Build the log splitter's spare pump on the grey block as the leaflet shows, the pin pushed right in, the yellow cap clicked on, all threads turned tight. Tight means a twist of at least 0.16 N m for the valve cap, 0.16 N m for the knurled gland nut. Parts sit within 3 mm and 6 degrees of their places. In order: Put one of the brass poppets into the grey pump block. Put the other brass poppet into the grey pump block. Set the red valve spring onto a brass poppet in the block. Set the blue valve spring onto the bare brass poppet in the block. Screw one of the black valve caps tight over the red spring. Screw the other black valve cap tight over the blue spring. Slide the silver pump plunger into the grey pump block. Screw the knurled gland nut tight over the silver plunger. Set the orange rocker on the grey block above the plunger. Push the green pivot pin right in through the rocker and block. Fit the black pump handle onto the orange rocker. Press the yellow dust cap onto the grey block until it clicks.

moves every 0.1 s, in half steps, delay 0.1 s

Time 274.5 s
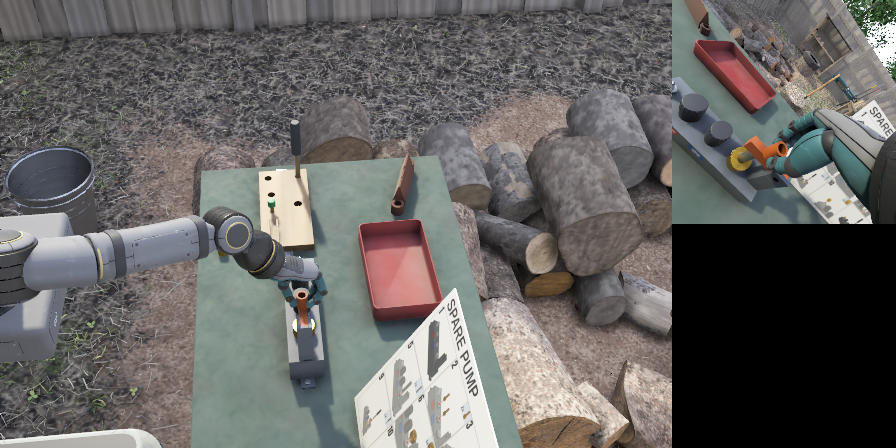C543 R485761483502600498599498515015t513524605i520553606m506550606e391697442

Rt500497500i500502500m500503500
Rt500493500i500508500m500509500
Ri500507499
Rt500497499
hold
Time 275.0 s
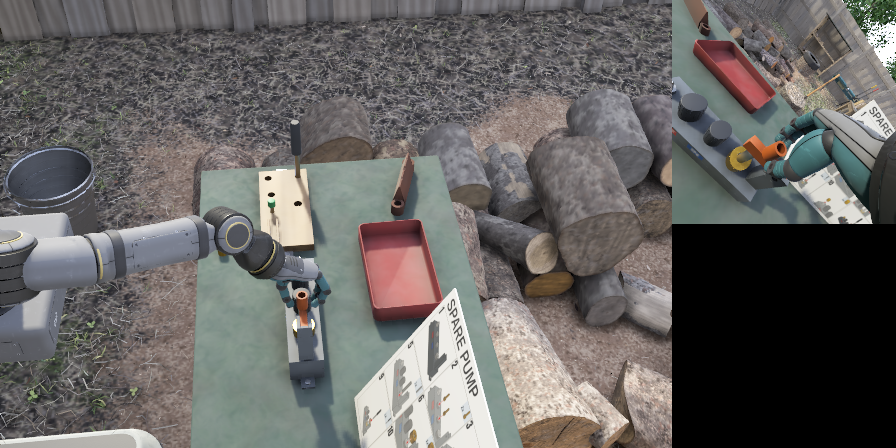C543 R485761483502600498599499515029t513518605i520560606m506559606e391697442

hold
Rm499501499
hold
R500498500
R500488500
R499468502
R502454512504500502500
R506450531512500503500
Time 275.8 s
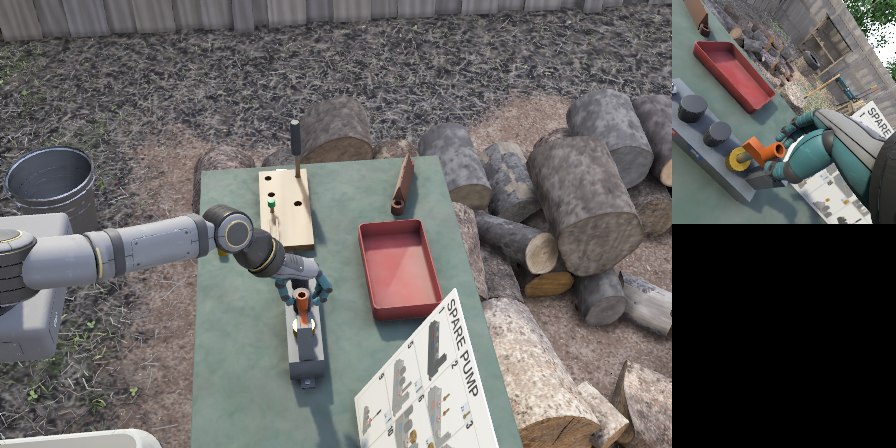C543 R485759483502600498599499515030t513518604i520561605m505561605e390697442

R511462555526500505500e515518504
R516480574545500506500
R518496590560502508500
R517508597568502509500
R514518604570502510500
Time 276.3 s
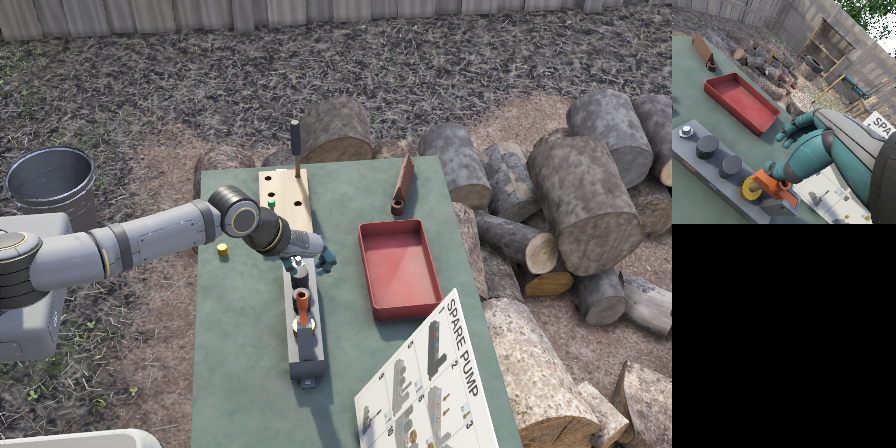C543 R487752495498598519599499515030t513518604i520561605m505561605e393701443

R510524613568502509500
R504530623561502509500
R497532629550502506500
R487536632535504504500
R478536632516504503500
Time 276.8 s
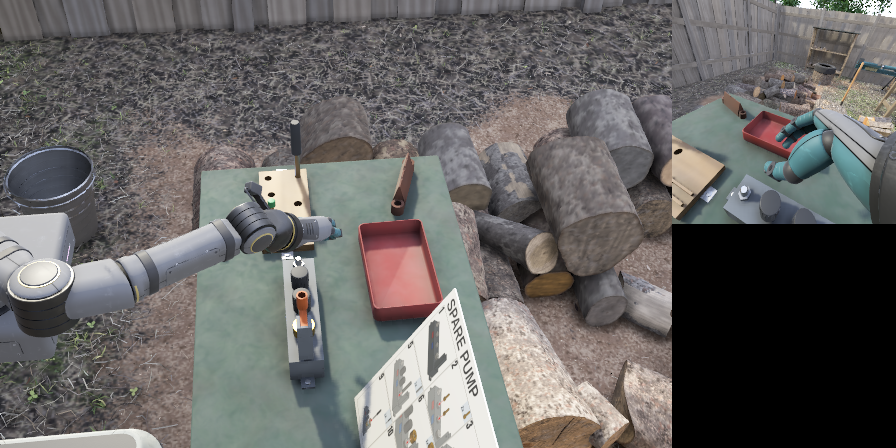C543 R489757520493579561599499513030t513518604i520561605m505561605e400716446

R469538633497504501500
R459540631481502498500e544432580
R452540627464502498500e544426600
R445540622448502495500e542438616
R444538615438504493500e536446633
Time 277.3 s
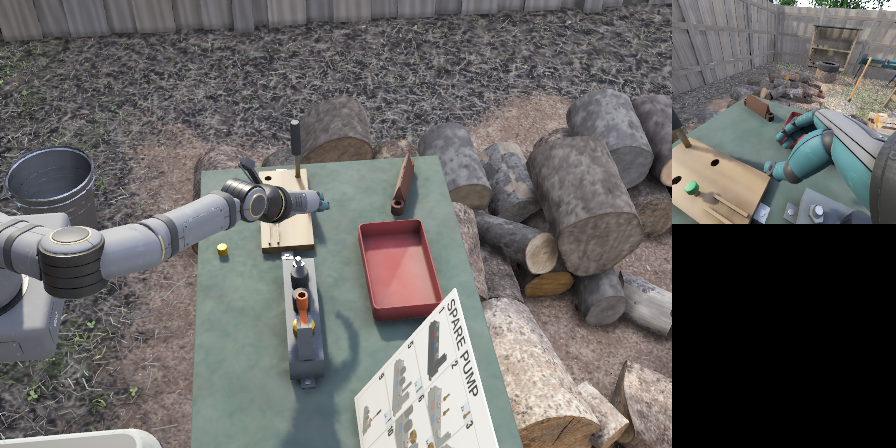C543 R482765548493580559599500511030t513518604i520561605m505561605e408709459

R444538606432504491500e529462645
R444538596431502492500e520480652
R442542588433502493500
R448546576443502495500
R459548554462502497500
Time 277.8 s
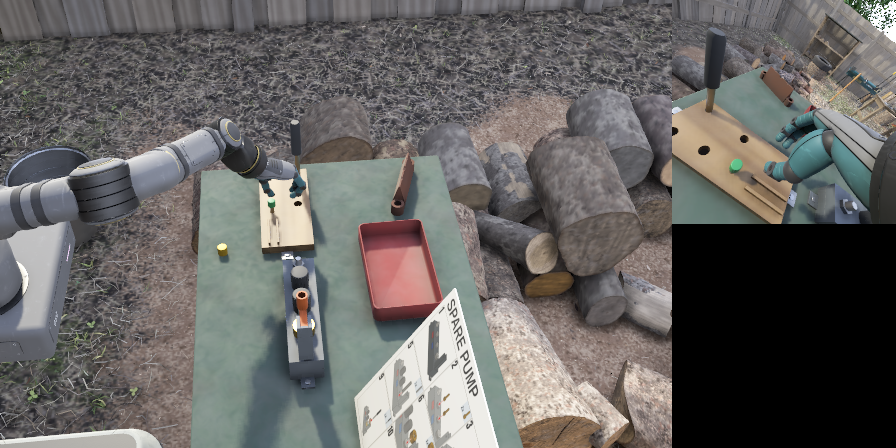C543 R472773567498597522600500509030t513518604i520561605m505561605e414702489

R476542531479500498500
hold
hold
hold
hold
